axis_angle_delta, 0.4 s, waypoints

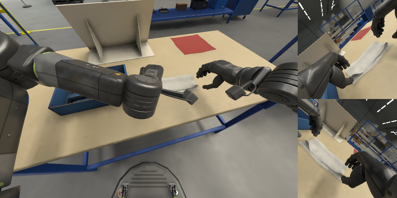R 517 -229 74, 35 12 -93, 87 32 37, 35, tips 15 22 124, 21 72 125, 4 72 125, -13 72 122, -27 75 110. L 497 -31 74, 37 -6 -93, -91 16 -38, 35, tips 15 -22 124, 21 -72 126, 4 -72 126, -12 -72 122, -27 -74 109. Base. Head 0 39. Camera 212 -2 374, 58 0 -82, 0 -100 0

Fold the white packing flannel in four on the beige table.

right position: 0.4 0.1 0.1; rotation: 0.09 0.99 0.12 0.6; gripper: 3.5; thumb: 0.0 0.1 0.0; index: 0.0 0.0 0.0; middle: 0.0 0.0 0.0; ring: 0.0 0.0 0.0; little: 0.0 0.0 0.0
left position: 0.5 0.1 0.1; rotation: 0.09 0.99 0.06 0.6; gripper: 3.5; thumb: 0.0 0.0 0.0; index: 0.0 0.0 0.0; middle: 0.0 0.0 0.0; ring: 0.0 0.0 0.0; little: 0.0 0.0 0.0
base: 0.0 0.0 0.0
